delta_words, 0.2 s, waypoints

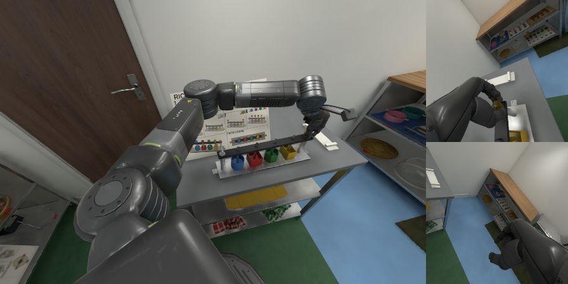R 567 196 -89, 0 100 1, 77 0 64, 12, tips 14 28 125, 15 66 126, 6 43 74, -10 41 66, -22 39 60. L 349 395 417, 1 100 0, -85 1 -53, 16, tips 19 -31 124, 23 -59 124, 6 -65 126, -10 -43 56, -22 -42 51. Base. Head 50 41. Camera 519, -6 70 71, 100 8 0

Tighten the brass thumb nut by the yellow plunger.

R right 0t500500500i500500500m500500500l501500499 L left 4 away 5 cw 1t499501500i500499499m500499500r500500500l500500500 B500500500 E499500
